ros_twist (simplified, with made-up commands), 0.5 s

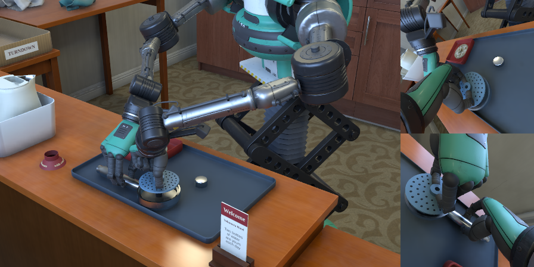R 527 193 26, 3 0 -100, 81 58 2, 19, tips 15 29 124, 21 64 125, 10 63 124, -11 42 56, -22 42 51. L 473 278 54, 1 0 -100, 18 98 0, 9, tips 18 -30 107, 18 -62 108, 6 -45 63, -10 -42 56, -22 -41 51. Base. Camera 726 1193 680, -32 -82 -47, -93 37 -1

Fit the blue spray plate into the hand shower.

right_twist: {linear: {x: 0.000, y: 0.000, z: 0.000}, angular: {x: 0.00, y: 0.00, z: 0.00}}
right_gripper: {position: 0.004}
right_thumb: {thumb_x: 0.000, thumb_y: 0.000, thumb_z: 0.000}
right_index: {index_x: 0.000, index_y: 0.000, index_z: 0.000}
right_middle: {middle_x: 0.000, middle_y: 0.000, middle_z: 0.000}
right_ring: {ring_x: 0.000, ring_y: 0.000, ring_z: 0.000}
right_little: {little_x: 0.000, little_y: 0.000, little_z: 0.000}
left_twist: {linear: {x: 0.000, y: 0.000, z: -0.007}, angular: {x: 0.00, y: 0.00, z: 0.00}}
left_gripper: {position: 0.000}
left_thumb: {thumb_x: 0.000, thumb_y: 0.000, thumb_z: 0.000}
left_index: {index_x: 0.000, index_y: 0.000, index_z: 0.000}
left_middle: {middle_x: 0.000, middle_y: 0.000, middle_z: 0.000}
left_ring: {ring_x: 0.000, ring_y: 0.000, ring_z: 0.000}
left_little: {little_x: 0.000, little_y: 0.000, little_z: 0.000}
cmd_vel: {linear: {x: 0.000, y: 0.000}, angular: {z: 0.000}}
